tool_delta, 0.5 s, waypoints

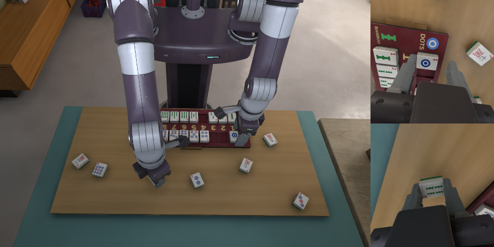R -69 637 243, -1 100 -1, -62 0 78, 39. L 192 638 388, -1 100 0, -4 0 -100, 54. Base. Camera 710, 2 83 56, 100 -3 0

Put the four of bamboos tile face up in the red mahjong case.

R325557481500500551490 L614628490494504550500 B500500500
